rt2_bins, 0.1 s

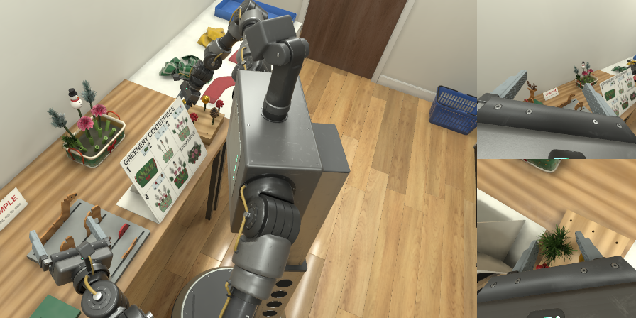R 297 -628 138, 45 14 -88, 29 -96 0, 71. L 513 245 513, 57 -82 -7, -79 -53 -30, 110. Base. Camera 262 736 1295, -13 -68 -72, -99 5 14

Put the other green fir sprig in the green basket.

0 128 128 128 128 128 128 131 128 128 128 128 128 128 0 128 128 128
